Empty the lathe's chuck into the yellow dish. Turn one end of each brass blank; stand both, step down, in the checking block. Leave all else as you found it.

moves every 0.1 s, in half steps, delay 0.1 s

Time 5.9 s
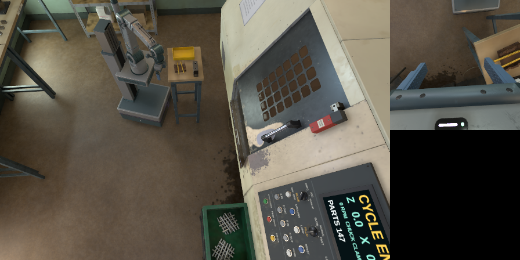C566 R442845523500600500524500597110e382777587

hold
R500496500
R500486500e500486500
R500472500e500470500
R500458500e500458500
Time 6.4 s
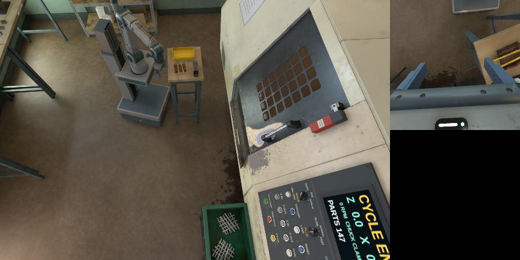C566 R442842523500600500524500597110e382774587

R500448500e500456500
R500446500e500456500
R500452500e500456500
R500456500e500456500
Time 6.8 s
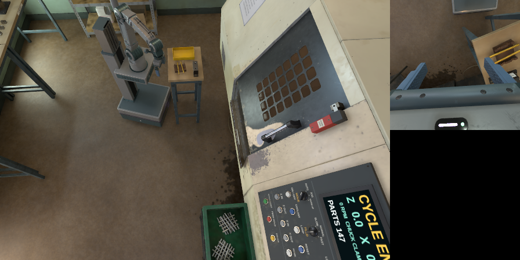C566 R442831523500600500524500597110e382765587

R500458500e500456500
R500458500e500456500
R500458500e500456500
R500456500e500456500
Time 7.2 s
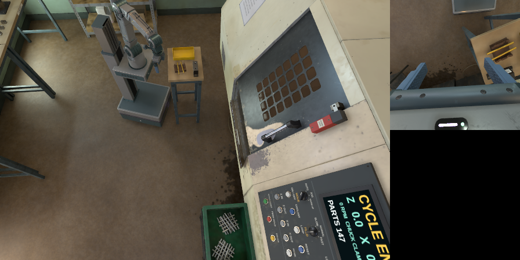C566 R442822523500600500524500597110e382756587

R500458500e500456500
R500456500e500456500
R500458500e500456500
R500466500e500456500
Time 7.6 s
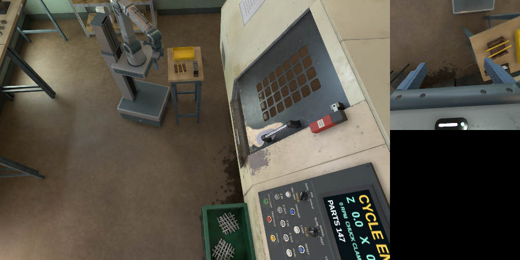C566 R442813523500600500524500597110e382747587

R500482500e500468498
hold
hold
hold
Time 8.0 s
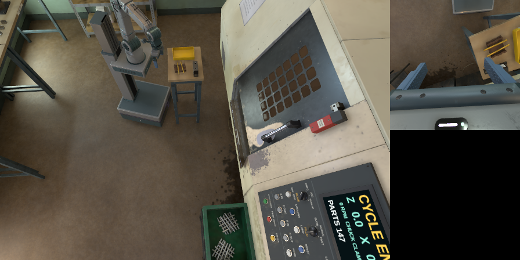C566 R442811523500600500524500597110e382743587

hold
hold
R519486495498500489460
R542470489494500477460
R568456483490500464460
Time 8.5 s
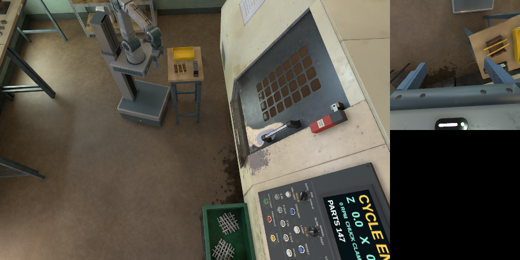C566 R444809523505600499524500597087e381743587

R583446480487500455474
R591440479488500451500
R593436477487500447500
R593436477487500447500
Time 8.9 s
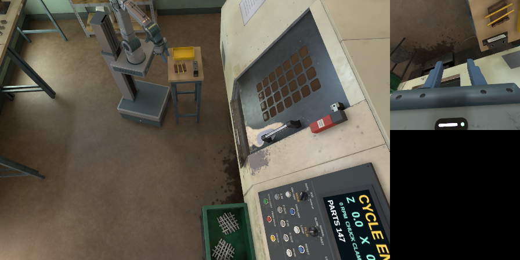C566 R461798519535593492524500597046e380743588

R591434477485498447500
R591432479485498447500
R591432479487500447500
R589432479486500449500
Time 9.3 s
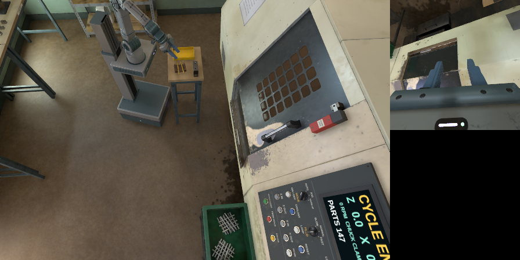C566 R480784515567573484523500597046e381743587

R583436480488500451500
R566448483490500462500
R547464488493500472500
R525480494494500485500
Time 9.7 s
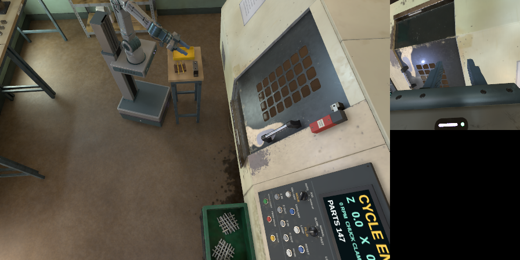C566 R495773512584550481523500597046e383743585

hold
hold
hold
B499500499
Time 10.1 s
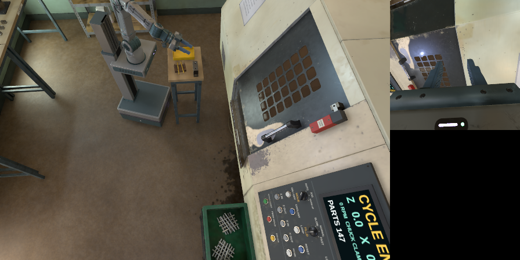C566 R498771511587544479523500597046e384743585

B495500493
B486500480
B476501464
R494498497500502498500 B466502450
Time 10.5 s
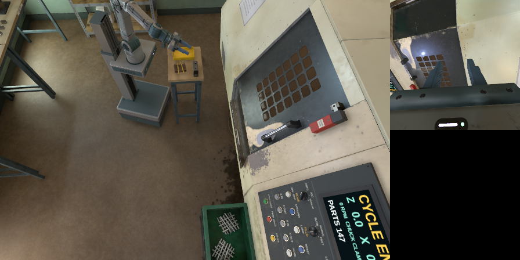C566 R492771507587544477526500597046e379743585

R494498497 B458502439
B452503432
B448504426
R498498500 B446504423
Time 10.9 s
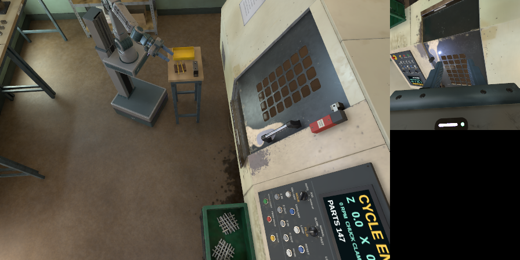C566 R463771493582543463541500591046e364743587

B446504425
B449504428
B453503433
B460502444
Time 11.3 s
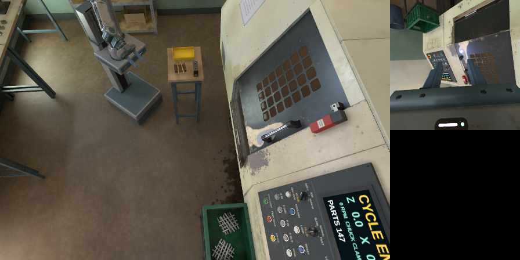C566 R416771481572543446560500580046e342743595

B467502456
R504502501 B477501467
R504502499 B487501481
B497501494
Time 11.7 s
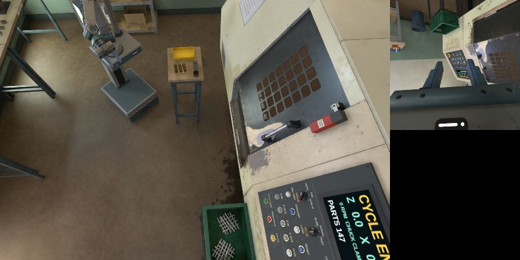C566 R384771480563543436571500570046e327743603

R506502499 B506501495
B514500489
B522500479
B530500471
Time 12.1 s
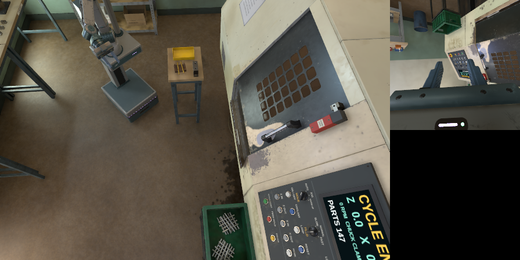C566 R385771477562543435572500569046e330743599

B538499465
B544499459
B550498454
R498500498 B556497451
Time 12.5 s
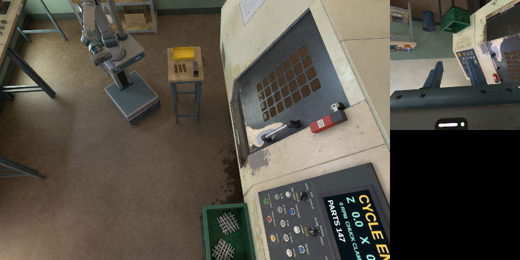C566 R382771461557543430578500563046e337743589

R498500498 B561497446
B565496445
B569496443
B572495440
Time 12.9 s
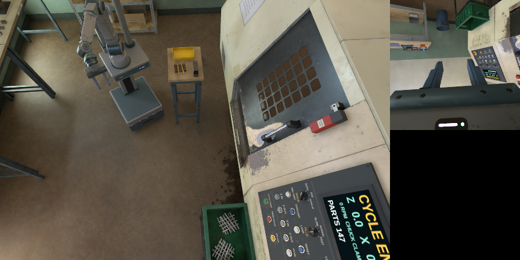C566 R373771431544543422587500549046e351743561

B574495439
B575495439
B575495440
B574495441
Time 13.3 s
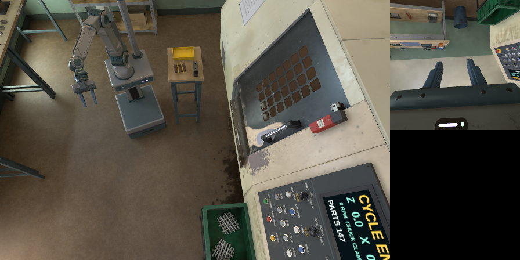C566 R360771404532543416594500535046e358743539

B572495442
B570496446
B567496448
B563496451
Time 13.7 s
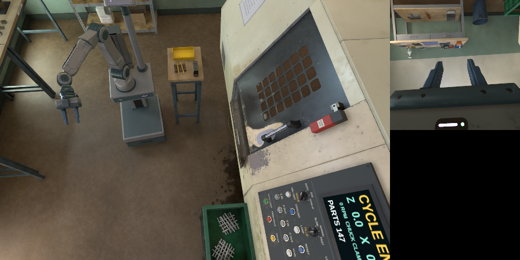C566 R339771373515543411599500517046e362743503

B558497454
B552497460
B546498465
B539498469
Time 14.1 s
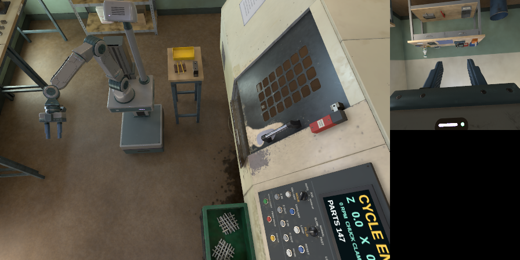C566 R322771355504544410600500505046e362743486

B532498476
R502498502 B525499481
B518499488
R504500501500498500500 B509499495
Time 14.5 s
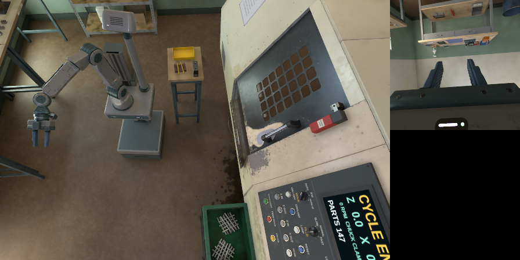C566 R310771345497544410600500496046e360743472

hold
hold
hold
hold
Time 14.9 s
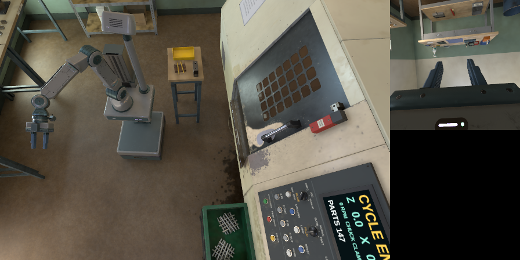C566 R310771344497543410600500497046e360743469

hold
hold
hold
hold
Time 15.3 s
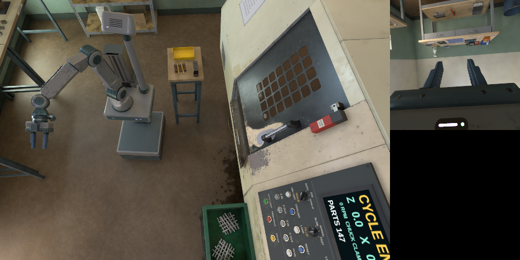C566 R309771344497544410600500497046e360743469

hold
hold
B501500502
B503500506
